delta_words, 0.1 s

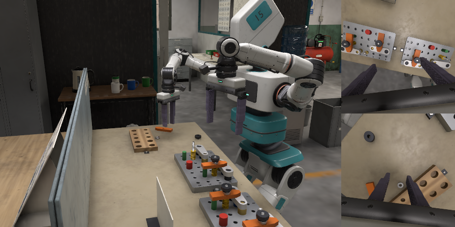R -12 529 1512, 0 100 -1, -64 0 -77, 48. L 178 350 981, 0 100 0, -57 0 83, 128. Base. Camera 1476, 0 30 95, 100 0 0

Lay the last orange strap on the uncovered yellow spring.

R left 11 down 15 away 58 ccw 7 L right 0 tipaway 0 B500500500
